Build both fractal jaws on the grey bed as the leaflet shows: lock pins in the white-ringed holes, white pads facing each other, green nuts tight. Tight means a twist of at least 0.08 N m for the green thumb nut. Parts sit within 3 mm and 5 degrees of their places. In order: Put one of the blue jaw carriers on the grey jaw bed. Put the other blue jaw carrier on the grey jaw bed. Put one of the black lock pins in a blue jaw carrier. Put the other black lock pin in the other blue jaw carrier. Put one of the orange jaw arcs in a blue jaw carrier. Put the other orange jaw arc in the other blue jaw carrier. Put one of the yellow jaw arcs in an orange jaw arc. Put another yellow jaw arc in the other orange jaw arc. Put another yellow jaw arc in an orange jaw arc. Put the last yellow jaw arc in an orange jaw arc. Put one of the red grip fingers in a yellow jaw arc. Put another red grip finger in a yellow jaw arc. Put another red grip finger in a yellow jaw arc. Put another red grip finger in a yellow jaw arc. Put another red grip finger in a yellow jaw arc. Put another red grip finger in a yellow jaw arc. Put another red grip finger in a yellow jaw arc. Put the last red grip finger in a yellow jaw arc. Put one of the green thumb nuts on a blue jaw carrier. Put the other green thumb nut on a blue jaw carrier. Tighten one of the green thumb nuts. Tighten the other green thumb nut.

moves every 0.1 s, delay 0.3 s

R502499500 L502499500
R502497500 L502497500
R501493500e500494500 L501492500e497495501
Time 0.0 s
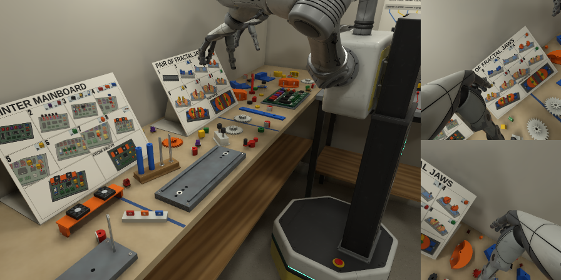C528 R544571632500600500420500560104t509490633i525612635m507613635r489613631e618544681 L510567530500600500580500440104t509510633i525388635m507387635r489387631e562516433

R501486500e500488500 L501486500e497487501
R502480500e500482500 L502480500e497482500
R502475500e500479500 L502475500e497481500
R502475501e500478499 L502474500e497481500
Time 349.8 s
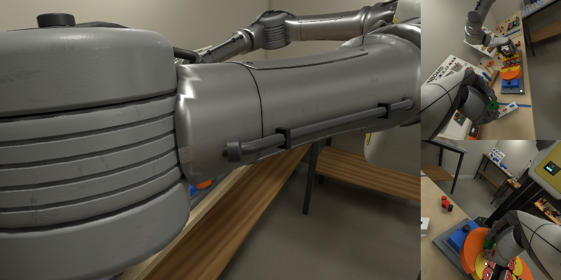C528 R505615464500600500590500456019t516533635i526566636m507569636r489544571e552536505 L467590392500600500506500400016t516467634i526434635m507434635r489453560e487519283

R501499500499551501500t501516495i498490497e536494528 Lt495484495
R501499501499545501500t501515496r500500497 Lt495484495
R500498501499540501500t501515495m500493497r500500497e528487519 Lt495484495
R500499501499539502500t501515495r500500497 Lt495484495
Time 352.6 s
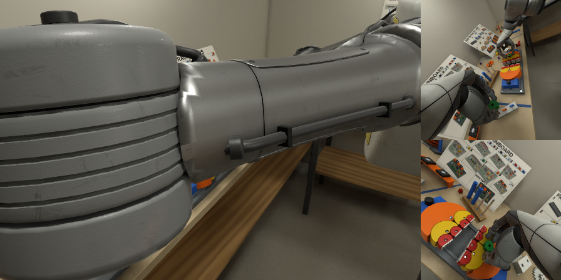C528 R504615464500600500410500543032t515526634i526574635m506574635r489544563e587566521 L467590392500600500506500400016t516467634i526434635m507434635r489453560e487519283

R501498500r500500502 Lt495484495
R501497500r500500501 Lt495484495
R501496500500486500500 Lt495484495
R502495501500465500500e519473520 Lt495484495
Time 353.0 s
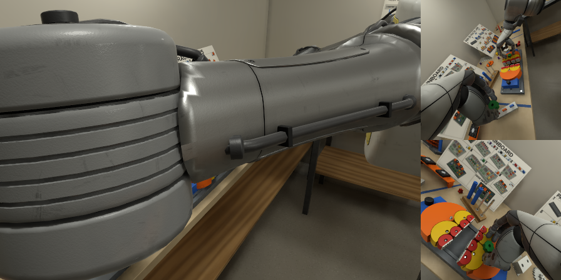C528 R504615464500600500410500543034t514525634i526576635m506575635r489544570e586566521 L467589392500600500506500400016t516467634i526434635m507434635r489453560e487519283

R502496502500451500500e523461525 Lt495484495
R503498501499446500500e517454522 Lt495484495
R502498500498446500500 Lt495484495
R501498500498447500500 Lt495484495
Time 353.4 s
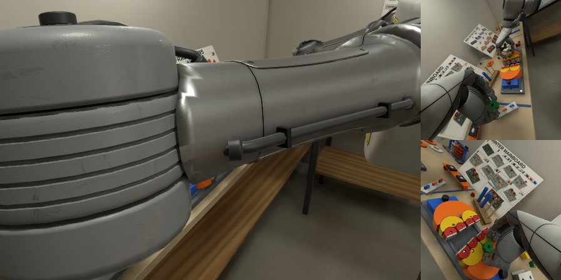C528 R504614464501600501401501512034t514525634i525576635m506575635r489544571e590561524 L467590392500600500506500400016t516467634i526434635m507434635r489453560e487519283

R500498501498452500500 Lt495484495
R500497502498460500500 Lt495484495
R500497503499466500500e471458488 Lt495484495e499501501
R500497501500464500500e480496491 Lt495484495
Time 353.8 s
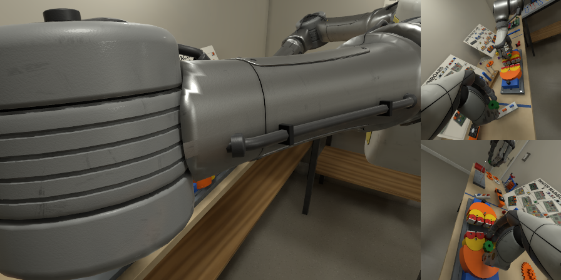C528 R505614464501600502420502440034t514525634i525576635m506575635r489544571e591540531 L467589392500600500506500400016t516467634i526434635m507434635r489453560e487519283

R501498499500458499500 Lt495484495e499505500
R502498498499452499500 Lt495484495
R502498498499449499500 Lt495484495
R501498499499447498500e461518473 Lt495484495
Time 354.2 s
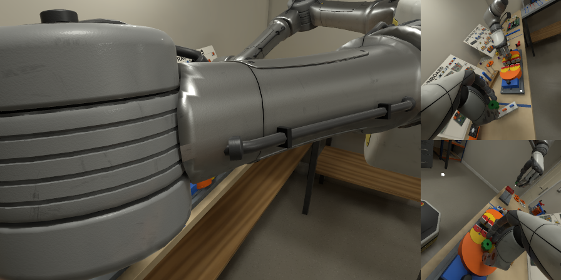C528 R504614465499600502462501407034t514525634i525576635m506575635r489544571e581525528 L467589392500600500506500400016t516467634i526434635m507434635r489453560e487519283

R501499499500445498500 Lt495484495
R501498499500445499500e457508465 Lt495484495
R502499499501445499500e459500464 Lt495484495m499508497
R502500500501445499500t500502500i500498500m500498500e462494464 Lt495484495
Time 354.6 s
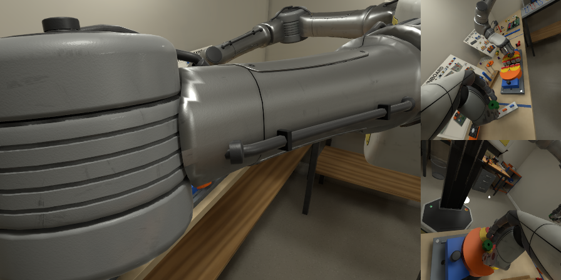C528 R504614465499600500534500406034t514525634i525576635m506575635r489544571e570534521 L467589392500600500506500400016t516467634i526434635m507434635r489453560e487520283

R501501500501445499500t501504500i500495500m500495500 Lt495484495
R501501500501453499500e475498472 Lt495484495m500507497
R502502500502473499500t500503500i500495500m500495500 Lt495484495
Rt500503500i500495500m500495500 Lt495484495
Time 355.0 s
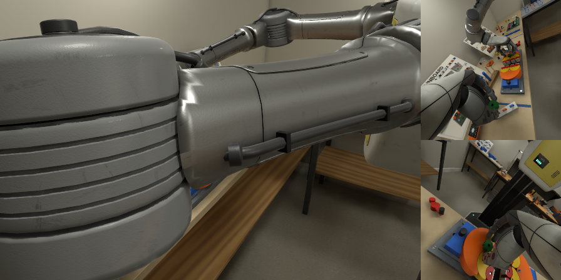C528 R505614464499600499591500459032t515526634i525575635m506574635r489544571e555534508 L467590392500600500506500400016t516467634i526434635m506434635r489453560e487520283

R502501500i500495500m500495500 Lt495484495
R501500500500508501500t500503500i500495500m501500500 Lt495484495
R501500500500529501500t500503501i500497500m500501500 Lt495484495
R501501501500548500500t501503501i500500499e518505520 Lt495484495
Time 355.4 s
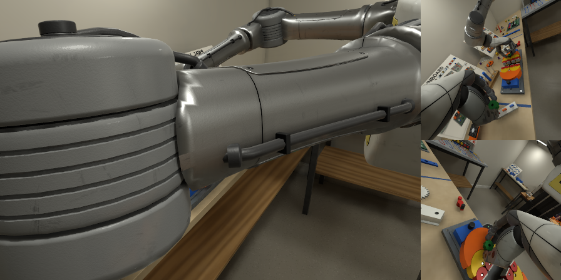C528 R505615464500600500600500491021t515531634i525568635m506568635r489544571e549533501 L467589392500600500506500400016t516467634i526434635m506434635r489453560e487520283

R501501501500556500500t500501499i500498499m500498499 Lt495484495
R501500500499557500500t500507498i499494499m500494498r500500499e532500531 Lt495484495
R501499500499556501500t501513496i499491498m500491497r500500497 Lt495484495
R501498501499547501500t501516495i498490497m499491497 Lt495484495
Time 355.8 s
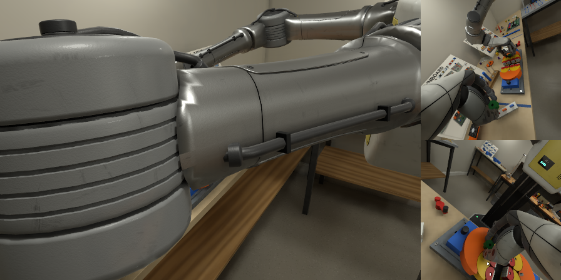C528 R505615464500600501585500447019t516533635i526567635m507570636r489544571e553534506 L467589392500600500506500400016t516467634i526434635m506434635r489453560e487520283

R501498501498527501500t501515495r500500497 Lt495484495
Rt501515495r500500497 Lt495484495
R500499500499502501500t501513496i498492497m500494497r500500497 Lt495484495
Rt500510497i499493498m501495498r500500497 Lt495484495
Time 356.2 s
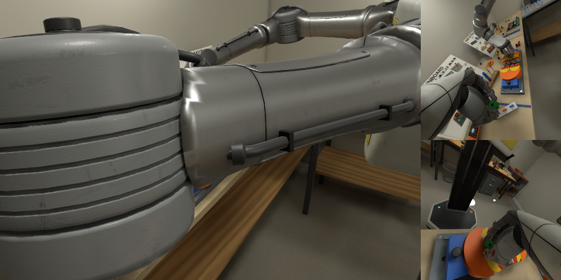C528 R505615464501600501530501405016t516534634i526565635m506567635r489544568e566534518 L467589392500600500506500400016t516467634i526434635m506434635r489453560e487520283

R501499500t501512497i498492498r500501497 Lt495484495
Rt501514496m500494498r500501497 Lt495484495
R501499500500510500500t501515495i498491497m500493497r500501497e504497503 Lt495484495
R501499500500525500500t501515495r500501498 Lt494484495
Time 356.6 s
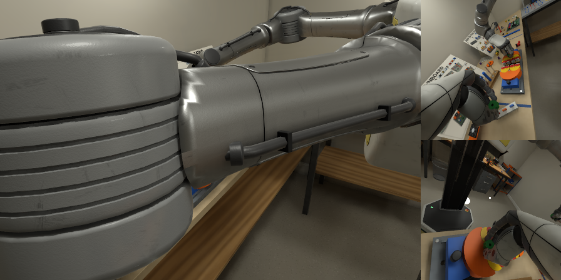C528 R505615464500600500526500403016t516534634i526565635m507567635r489544564e569534520 L467589392500600500506500400016t516467634i526434635m506434635r489453560e487520283

R501499501500536500500t501514495e522487515 Lt494484495
R502500501500538501500t501514495r500502499 Lt494484495
R501499501501537501500t501514496 Lt494484495i499506498
R500499501501537501500t501514496i498491497e511472506 Lt494484495
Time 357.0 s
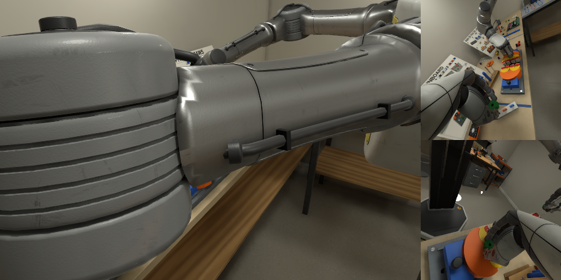C528 R505615464501600500503500400016t516534634i526565636m507567635r489545561e572532522 L467590392500600500506500400016t516467634i526434635m506434635r489453560e487519283

R500500501500535501500t501514496e513483507 Lt494484495
R501500500499532501500t501515496e521511510 Lt494484495e498500503
R502500500499531501500t501515495m499494498 Lt494485495
R502501500500534501500t501515495 Lt494485495
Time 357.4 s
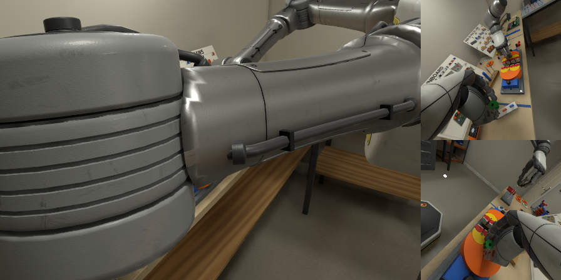C528 R504615464501600501451502413016t516534634i526565635m507567635r489547560e579523526 L467590392500600500506500400016t516466634i526434635m506434635r489453560e487520283

R501500500501537502500t501515495 Lt494485495
R501500500501538502500t501515495 Lt494485495
R500499501500538502500t501515496 Lt494485495
R500499501500539501500t501515496i498491497 Lt494485495
